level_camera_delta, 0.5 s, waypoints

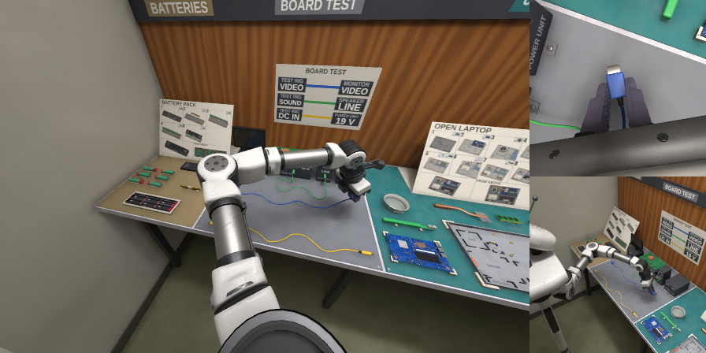R 328 476 450, 40 91 13, 33 0 -95, 19. Base. Camera 558, 0 65 76, 100 0 0

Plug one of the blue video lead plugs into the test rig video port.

R419470539500432500481 B500500500
